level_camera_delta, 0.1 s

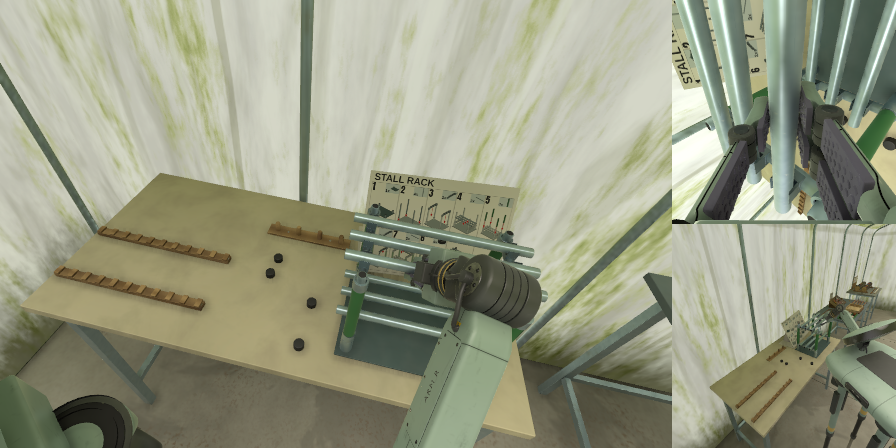R 202 483 386, -5 73 68, -15 67 -73, 21. Base. Camera 781, 6 70 72, 100 -9 0

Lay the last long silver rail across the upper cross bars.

R500503500500500500479 B500500500
